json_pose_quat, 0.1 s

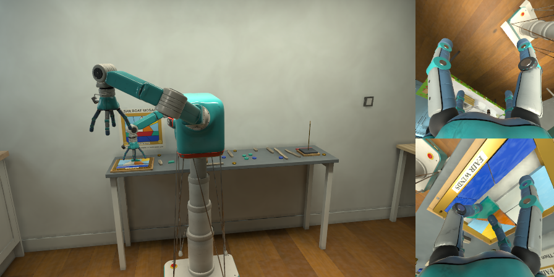R 408 -448 69, 0 -2 -100, 0 -100 2, 18, tips 0 -14 122, 76 0 122, 0 17 122, -75 0 122. L 387 429 486, 0 0 -100, 0 -100 0, 126, tips 0 73 123, 73 0 123, 0 -73 123, -73 0 123. Base. Camera 169 1599 738, -14 -96 -26, -99 15 -2
{"right": {"position": [0.408, -0.448, 0.069], "rotation": [0.008, 1.000, -0.001, -0.001], "gripper": 0.018, "thumb": [0.000, -0.014, 0.122], "index": [0.076, 0.000, 0.122], "middle": [0.000, 0.017, 0.122], "ring": [-0.075, 0.000, 0.122]}, "left": {"position": [0.387, 0.429, 0.486], "rotation": [0.000, 1.000, 0.000, 0.001], "gripper": 0.126, "thumb": [0.000, 0.073, 0.123], "index": [0.073, 0.000, 0.123], "middle": [0.000, -0.073, 0.123], "ring": [-0.073, 0.000, 0.123]}, "base": [0.000, 0.000, 0.000]}

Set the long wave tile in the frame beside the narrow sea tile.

{"right": {"position": [0.410, -0.447, 0.068], "rotation": [0.008, 1.000, -0.001, -0.003], "gripper": 0.003, "thumb": [0.000, -0.004, 0.117], "middle": [0.000, 0.002, 0.114], "ring": [-0.076, 0.000, 0.122]}, "left": {"position": [0.390, 0.429, 0.484], "rotation": [0.000, 1.000, 0.000, 0.000]}, "base": [0.047, 0.000, -0.002]}
